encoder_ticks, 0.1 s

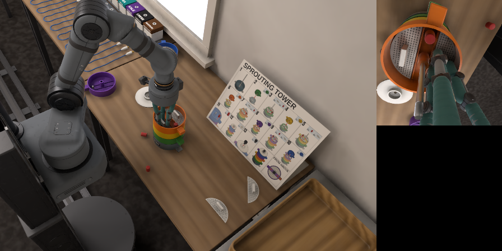R joints -58 88 18 118 -14 51 -14, 410 -25 133, 0 0 -100, -50 -87 0, 21. Torso joints 712. Base. Camera -21 -618 1092, 41 44 -80, 79 -61 8
1390,3053,2252,3392,1893,2629,1889,21,712,0,0,2048

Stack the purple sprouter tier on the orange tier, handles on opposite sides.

1393,3050,2248,3389,1891,2637,1885,29,712,0,0,2048
